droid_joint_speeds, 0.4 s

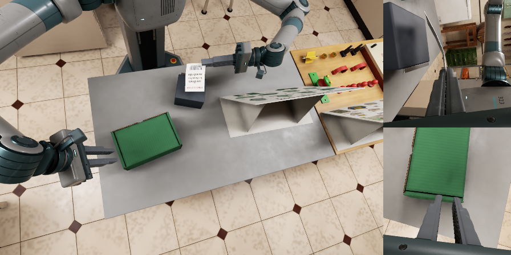R joints 98 62 -83 91 115 -89 -55, 607 -358 146, 3 42 -91, 100 -4 1, 20. L joints 65 57 -66 122 145 -57 22, 408 76 146, -37 -89 -26, -10 -24 97, 0. Torso joints 547. Base. Camera 758 -247 769, -20 25 -95, 43 89 14

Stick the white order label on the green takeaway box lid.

[0.00, 0.00, 0.00, 0.00, 0.00, 0.00, 0.00, 0.84, 0.00, 0.00, 0.00, 0.00, 0.00, 0.00, 0.00, 1.00, 0.000, 0.000, 0.000, 0.000]
